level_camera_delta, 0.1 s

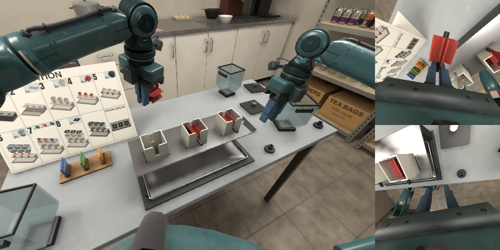R 251 310 381, -22 97 -11, 87 24 42, 32. L -131 258 397, -15 98 8, 82 17 -55, 9. Base. Camera 483, 0 67 74, 100 0 0

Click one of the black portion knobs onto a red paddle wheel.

R537539508506500488500 L522497450498460507492 B500500500
